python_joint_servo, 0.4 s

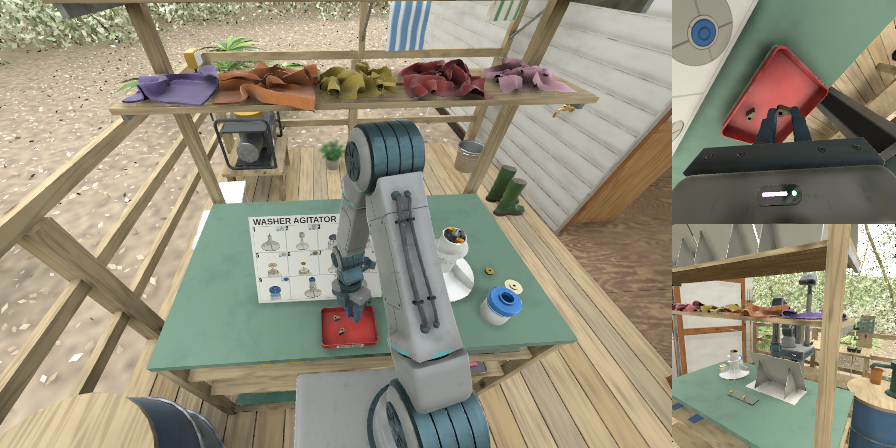R joints -11 42 3 130 -6 26 -114, 353 72 68, -29 -8 -95, -68 -69 27, 21. Torso joints 612. Base. Camera 4 145 825, 70 -4 -71, -6 -100 0
arm.servo_j([-0.192, 0.725, 0.060, 2.270, -0.112, 0.457, -1.993])
arm.gripper.move(0.021)
torso.move(0.612)
base.move(0.000, 0.000, 0.000)

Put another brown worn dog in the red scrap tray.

arm.servo_j([-0.203, 0.836, 0.062, 2.240, -0.129, 0.382, -1.983])
arm.gripper.move(0.000)
